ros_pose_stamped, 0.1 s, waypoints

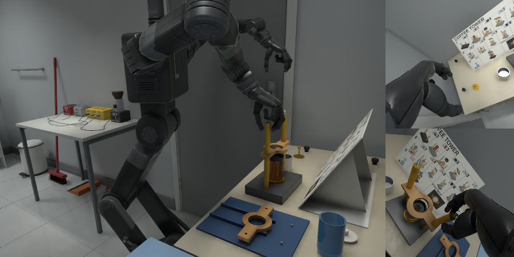R 402 -137 258, 0 0 -100, 100 -2 0, 24, tips 15 28 124, 23 67 125, 6 66 125, -10 40 62, -22 40 56. L 449 288 417, 0 0 -100, -95 30 0, 70, tips 15 -4 124, 24 -89 126, 6 -90 126, -10 -40 66, -22 -39 59. Base. Camera 370 -1037 503, -23 94 -27, 97 23 -5
right_pose: {position: {x: 0.4017, y: -0.1367, z: 0.2577}, orientation: {x: -0.713, y: -0.702, z: 0.003, w: 0.001}}
right_gripper: {position: 0.0235}
right_thumb: {thumb_x: 0.0152, thumb_y: 0.0277, thumb_z: 0.1244}
right_index: {index_x: 0.0233, index_y: 0.0665, index_z: 0.1253}
right_middle: {middle_x: 0.0063, middle_y: 0.0659, middle_z: 0.1251}
right_ring: {ring_x: -0.0098, ring_y: 0.0404, ring_z: 0.0622}
right_little: {little_x: -0.0218, little_y: 0.0396, little_z: 0.0559}
left_pose: {position: {x: 0.4495, y: 0.2883, z: 0.4171}, orientation: {x: -0.592, y: 0.806, z: -0.002, w: 0.000}}
left_gripper: {position: 0.0702}
left_thumb: {thumb_x: 0.0148, thumb_y: -0.0041, thumb_z: 0.1244}
left_index: {index_x: 0.0238, index_y: -0.0889, index_z: 0.1259}
left_middle: {middle_x: 0.0062, middle_y: -0.0897, middle_z: 0.1257}
left_ring: {ring_x: -0.0102, ring_y: -0.0400, ring_z: 0.0660}
left_little: {little_x: -0.0215, little_y: -0.0391, little_z: 0.0594}
base: {forward: 0.0000, left: 0.0000, turn_left: 0.000}

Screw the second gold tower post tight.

right_pose: {position: {x: 0.4014, y: -0.1382, z: 0.2576}, orientation: {x: -0.443, y: -0.896, z: 0.000, w: 0.003}}
right_gripper: {position: 0.0244}
right_thumb: {thumb_x: 0.0153, thumb_y: 0.0275, thumb_z: 0.1245}
right_index: {index_x: 0.0232, index_y: 0.0673, index_z: 0.1251}
right_middle: {middle_x: 0.0063, middle_y: 0.0667, middle_z: 0.1255}
right_ring: {ring_x: -0.0098, ring_y: 0.0406, ring_z: 0.0651}
right_little: {little_x: -0.0218, little_y: 0.0396, little_z: 0.0579}
left_pose: {position: {x: 0.4496, y: 0.2884, z: 0.4171}, orientation: {x: -0.592, y: 0.806, z: -0.002, w: 0.000}}
left_gripper: {position: 0.0705}
left_thumb: {thumb_x: 0.0149, thumb_y: -0.0042, thumb_z: 0.1244}
left_index: {index_x: 0.0238, index_y: -0.0891, index_z: 0.1259}
left_middle: {middle_x: 0.0061, middle_y: -0.0899, middle_z: 0.1257}
left_ring: {ring_x: -0.0102, ring_y: -0.0400, ring_z: 0.0654}
left_little: {little_x: -0.0213, little_y: -0.0391, little_z: 0.0595}
base: {forward: -0.0001, left: 0.0001, turn_left: 0.000}
